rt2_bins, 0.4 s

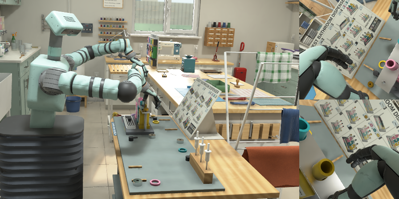R 529 6 153, 0 -1 -100, 96 28 0, 68, tips 14 -2 105, 20 78 105, 5 78 105. L 497 259 275, 0 0 -100, -94 34 0, 61, tips 13 -3 105, 20 -76 106, 6 -76 105. Base. Camera 198 -1735 631, 18 95 -24, 98 -17 5

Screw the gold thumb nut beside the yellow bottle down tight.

0 140 129 128 128 129 158 53 127 129 128 128 128 128 128 128 128 128 128 128 128 128 128 62 128 128 128 128 128 128 128 128 128 128 128 128
